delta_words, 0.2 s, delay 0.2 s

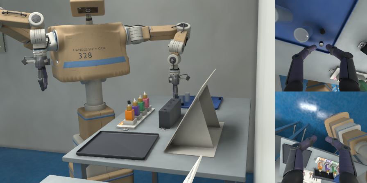R -456 285 1504, 0 100 0, -4 0 100, 23, tips 0 -20 146, 0 20 146. L 199 465 1858, 0 100 0, 1 0 -100, 25, tips 0 21 146, 0 -20 147. Base. Camera 1357, -1 21 98, 100 5 0

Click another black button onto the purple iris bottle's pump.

R right 0 close 1i500500500 L down 21 tipaway 0 open 1t500500500i500500500 B500500500
